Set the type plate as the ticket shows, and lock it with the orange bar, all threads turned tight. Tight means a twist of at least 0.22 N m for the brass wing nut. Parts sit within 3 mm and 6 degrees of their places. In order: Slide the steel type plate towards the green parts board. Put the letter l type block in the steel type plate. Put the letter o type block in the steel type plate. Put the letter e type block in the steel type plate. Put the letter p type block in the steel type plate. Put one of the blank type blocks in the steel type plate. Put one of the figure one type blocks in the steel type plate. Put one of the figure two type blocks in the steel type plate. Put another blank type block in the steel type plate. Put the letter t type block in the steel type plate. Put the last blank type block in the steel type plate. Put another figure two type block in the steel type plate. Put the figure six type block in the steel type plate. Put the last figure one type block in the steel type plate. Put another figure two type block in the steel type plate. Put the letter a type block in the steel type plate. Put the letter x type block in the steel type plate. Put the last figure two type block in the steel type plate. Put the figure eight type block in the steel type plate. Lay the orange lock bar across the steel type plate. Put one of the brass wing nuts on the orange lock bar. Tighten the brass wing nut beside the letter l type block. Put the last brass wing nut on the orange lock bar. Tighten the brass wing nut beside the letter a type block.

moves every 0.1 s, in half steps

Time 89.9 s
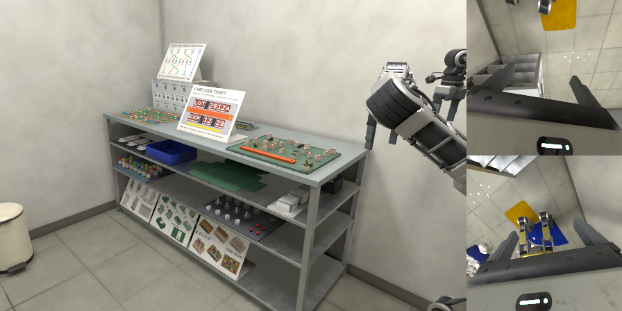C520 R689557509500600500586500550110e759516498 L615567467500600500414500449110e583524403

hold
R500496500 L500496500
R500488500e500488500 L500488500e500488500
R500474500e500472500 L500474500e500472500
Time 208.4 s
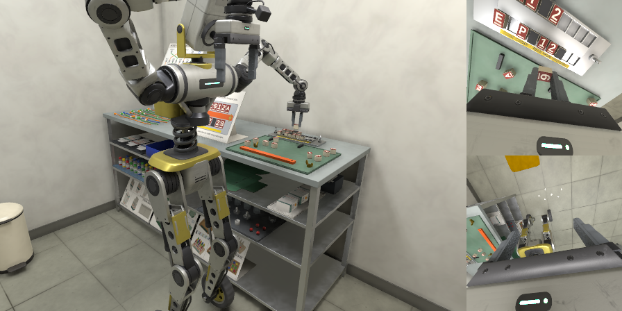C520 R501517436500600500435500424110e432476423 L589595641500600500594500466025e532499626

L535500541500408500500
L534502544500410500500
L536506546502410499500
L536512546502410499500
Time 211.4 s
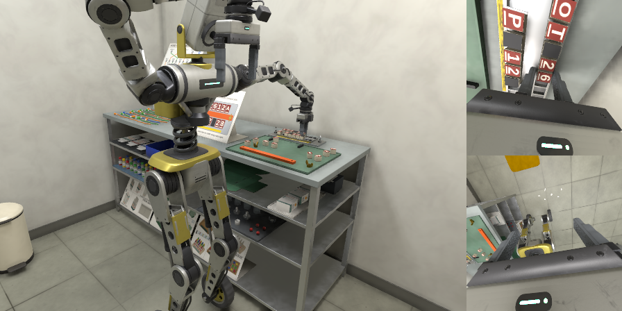C520 R501517436500600500435500424110e432476423 L603613658500600500564500577034e552523620

L500488500
L500468500
L497450487500514500500
L494436461500538500503e463432515
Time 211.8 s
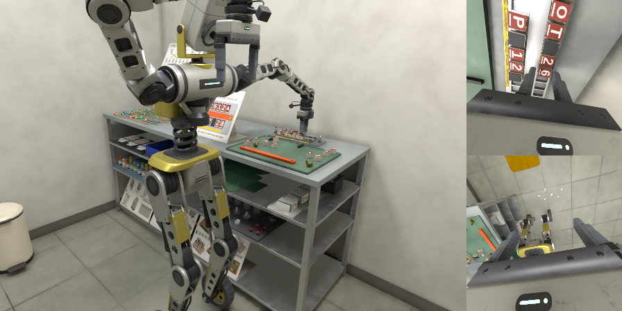C520 R501517436500600500435500424110e432476423 L603608658500600500564500577034e550518621

L491442430500562500500e455426514
L489462405500580500500
L485484392498590501500
L485496392498592501500
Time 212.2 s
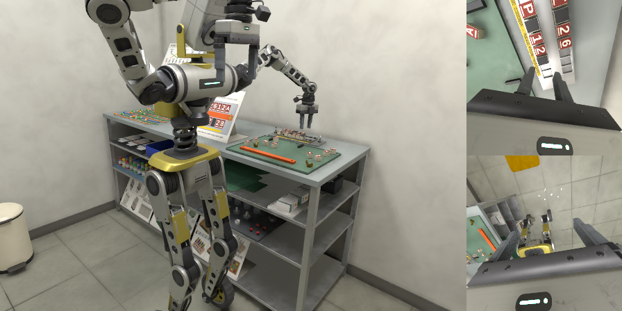C520 R501517436500600500435500424110e432476423 L600598639500600501596500529037e542504623

L486500397498592501500
L486502402498592501500
L486500405498590501500e491496502
L487500404500590500500e495502504
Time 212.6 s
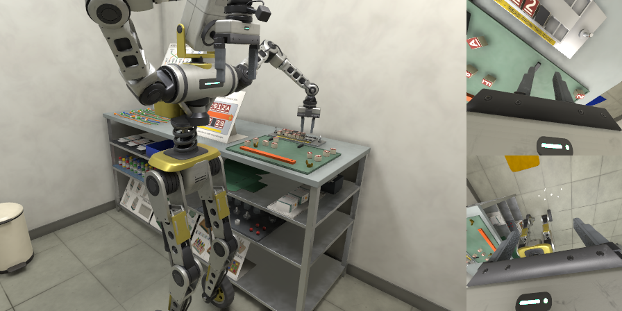C520 R501517436500600500435500424110e432476423 L597598617500600500592500461037e540500623

L489500402499592498500
L488500401497592500500
L485502398498590501500
L485502392500590500500
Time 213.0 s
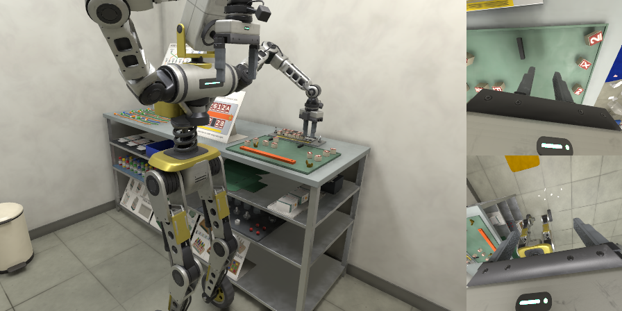C520 R501517436500600500435500424110e432476423 L595598596500600500547500412037e541502623

L485508395500584500500
L489518405500570500500
L489528428498550501500
L494534455498530501500
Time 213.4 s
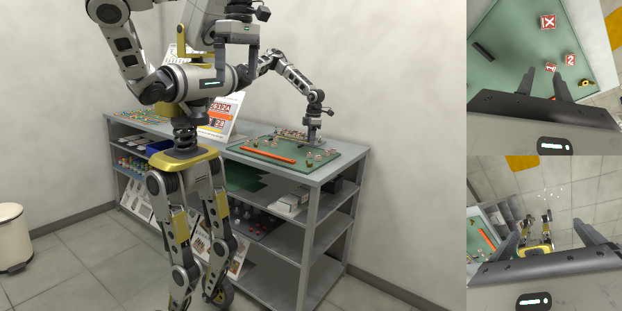C520 R501517436500600500435500424110e432476423 L592601578500600500499500400037e548510621

L498530478500514500500
L499522493
L499512498
hold
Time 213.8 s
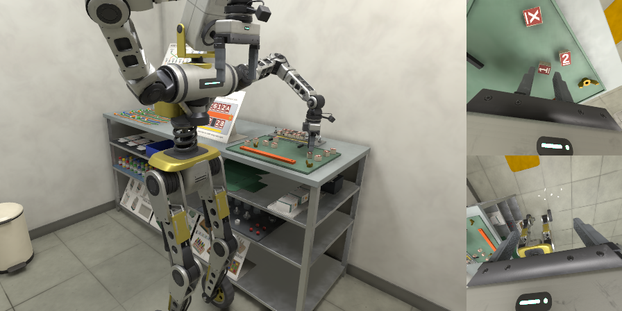C520 R501517436500600500435500424110e432476423 L591606573500600500489500401037e551514620

hold
L500500500
hold
L500508500
L500520500
L500528500
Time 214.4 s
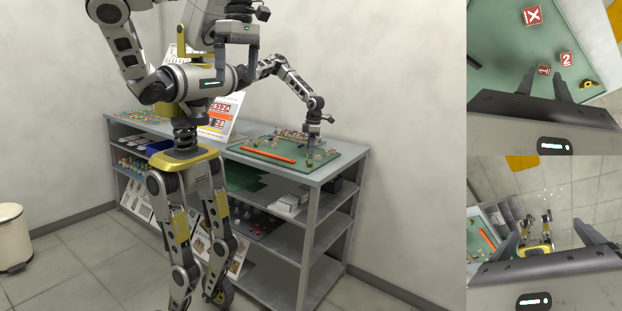C520 R501517436500600500435500424110e432476423 L591608573500600500490500401037e552515620

L500528500
L500522500
L500512500
L500504500499500498478
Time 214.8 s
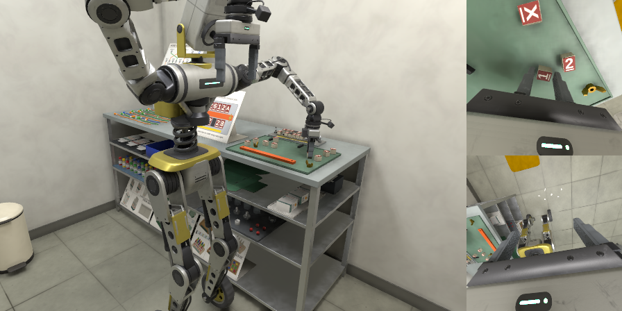C520 R501517436500600500435500424110e432476423 L591613573500600500490500401037e553518619

L500502500
L500500500500500500500
hold
L500488500
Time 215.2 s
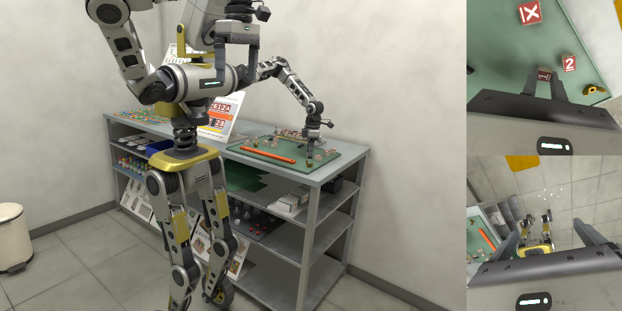C520 R501517436500600500435500424110e432476423 L591613573500600500490500401025e553517619

L500468500
L502444509500502500500
L505426522500506500500
L511428551500512500500e459448513
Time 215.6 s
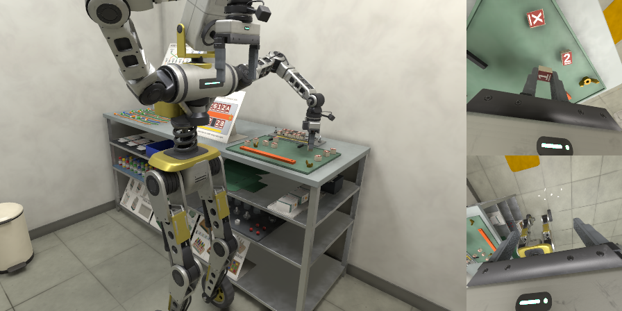C520 R501517436500600500435500424110e432476423 L592602575500600500488500401025e549510621

L518450590500518500500e453454516
L522474614498522501500
L525490623500526500500
L524498626503528500500
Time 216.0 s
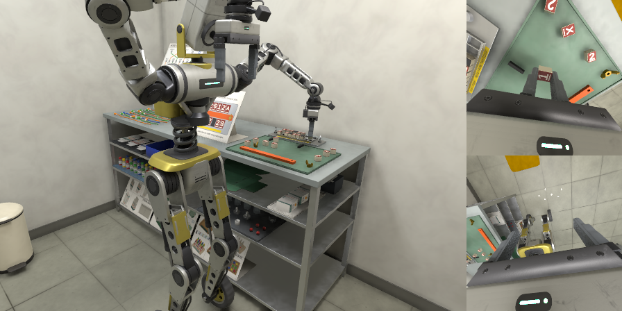C520 R501517436500600500435500424110e432476423 L596595597500600499473499404025e540502624

L524500626503528500500
L526500627500528500500
L524500626500530500500
L524502626502530499500
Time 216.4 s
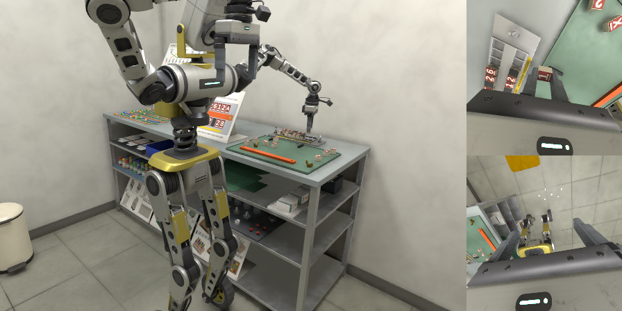C520 R501517436500600500435500424110e432476423 L601595621500600499456499410025e539505625

L525504623502528499500
L522512614502522499500
L518524597502518499500
L515532571503514500500
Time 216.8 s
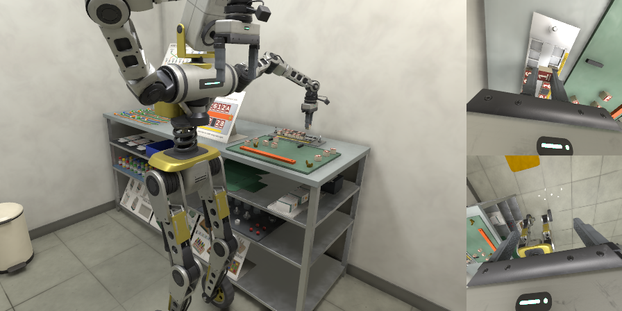C520 R501517436500600500435500424110e432476423 L606598649500600499439499420025e544515625

L509538539503508500500
L504534517
L502524506500502500500
L501512502
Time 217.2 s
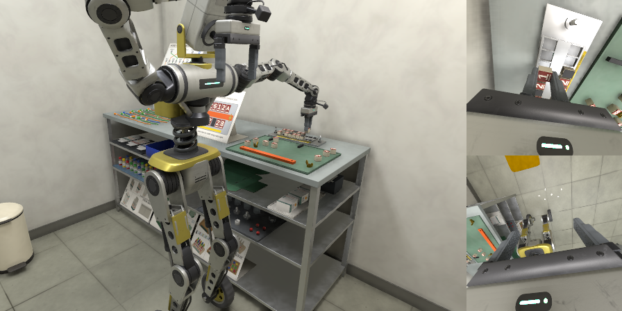C520 R501517436500600500435500424110e432476423 L608604654500600500437500423025e549521622

L500506500
hold
L500502500
hold
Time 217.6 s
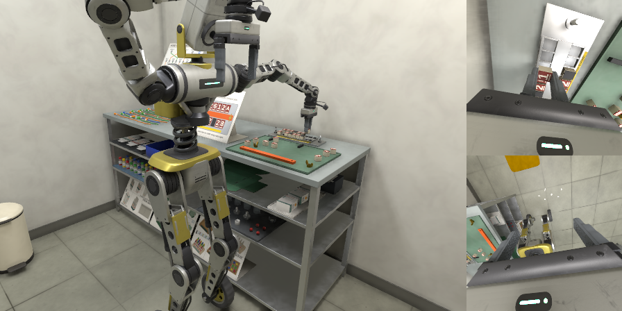C520 R501517436500600500435500424110e432476423 L608605654500600499436500423025e550522622

hold
hold
L499508498
L499516498
L500518500
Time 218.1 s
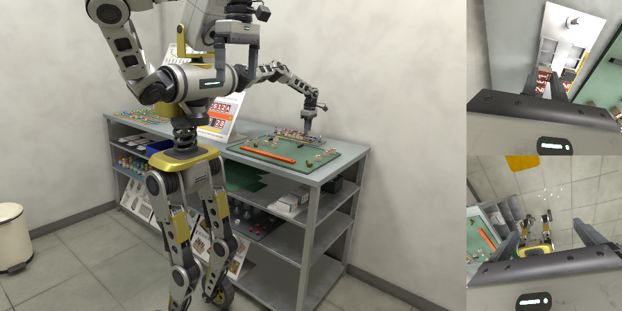C520 R501517436500600500435500424110e432476423 L608608654500600499436500423025e550523622

L501516502
L500518500
L500518500
L500516500
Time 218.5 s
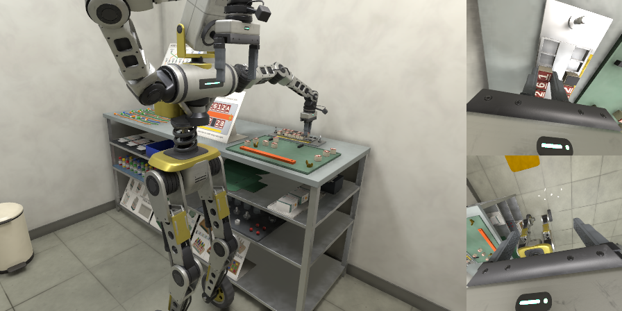C520 R501517436500600500435500424110e432476423 L608611654500600499436499423025e552525621

L500512500
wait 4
L500502500500500500510
L500502500500500500509
hold
hold
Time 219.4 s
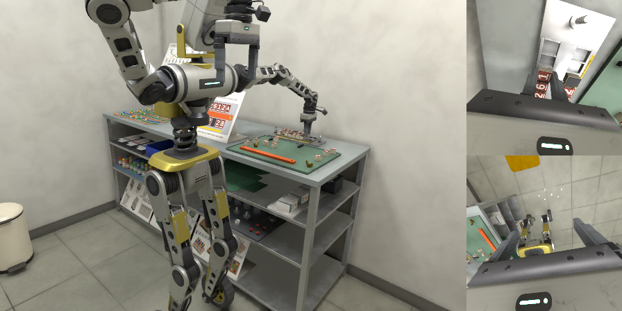C520 R501517436500600500435500424110e432476423 L608612654500600500436500423025e552526620

hold
hold
L500498500
L500478500
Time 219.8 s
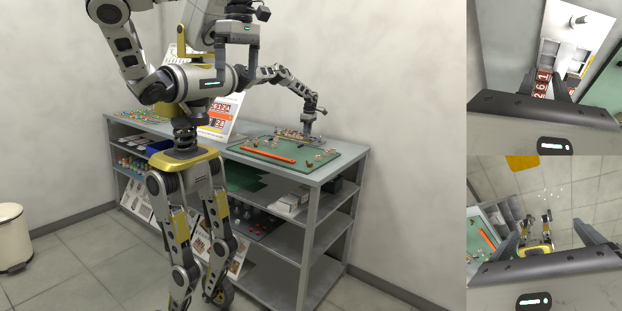C520 R501517436500600500435500424110e432476423 L608612654500600500436500423034e552526620

L501456494
L496440470500506500500
L493438438500512500503e451442525
L491454406500516500500e454448520
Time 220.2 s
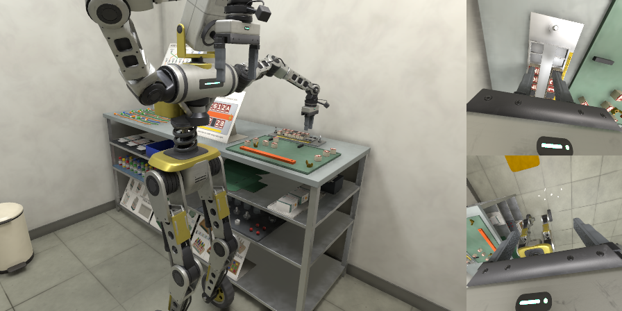C520 R501517436500600500435500424110e432476423 L607600645500600500432500427037e545516624

L489478381500518500500e468460511
L487494370498522501500e481470503
L488500367498524501500e492482499
L486500365498524501500
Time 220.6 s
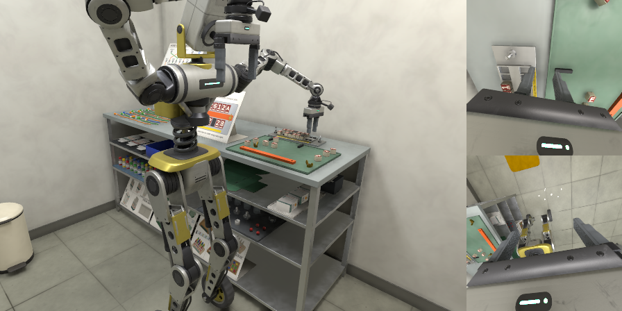C520 R501517436500600500435500424110e432476423 L604598618500600500421500439037e541510626

L488500367498524501500
L486502368498524501500
L486502368500524500500
L486502368500522500500
